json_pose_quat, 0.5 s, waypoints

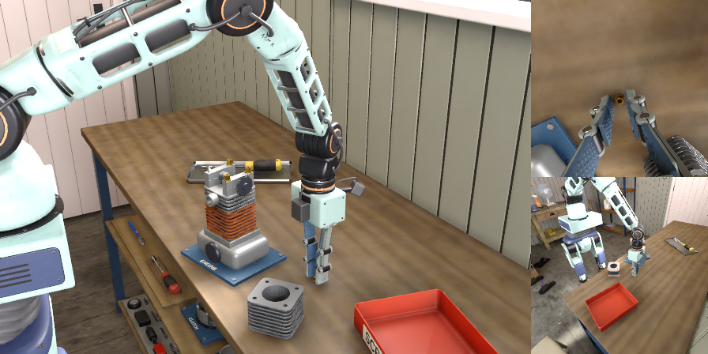R 551 68 28, 0 0 -100, 19 -98 -1, 20. Base. Camera 97 -823 680, 33 85 -41, 93 -38 -3
{"arm": {"position": [0.551, 0.068, 0.028], "rotation": [0.002, -0.995, -0.095, 0.001], "gripper": 0.020}, "base": [0.000, 0.000, 0.000]}

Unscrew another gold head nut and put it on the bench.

{"arm": {"position": [0.528, 0.106, 0.151], "rotation": [0.004, -0.984, 0.178, 0.005]}}
